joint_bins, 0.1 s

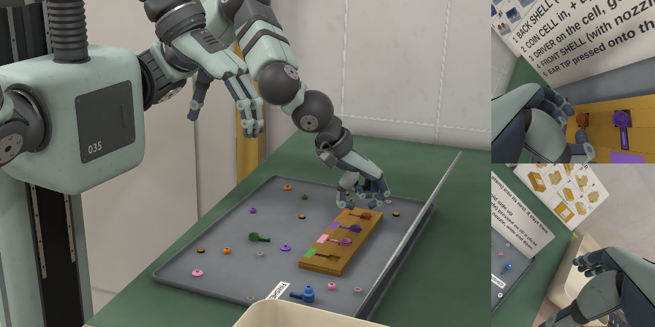R joints 154 27 57 84 72 -26 -36, 529 -190 278, 0 0 -100, 100 0 0, 81, tips 13 -10 103, 18 89 104, 3 90 105, -11 90 102. L joints 130 -1 37 84 62 -17 32, 578 142 32, -3 -5 -100, -68 -73 5, 14, tips 14 -21 90, 14 -58 92, 5 -36 62, -8 -34 55. Torso joints 518. Base. Camera 1019 -879 549, -52 78 -36, 84 55 -1

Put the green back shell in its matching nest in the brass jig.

128 128 128 128 128 128 128 255 128 128 128 128 128 128 128 128 128 128 128 128 131 132 129 137 120 135 120 45 128 128 128 128 128 128 128 128 128 128 128 128 128 128 128 128
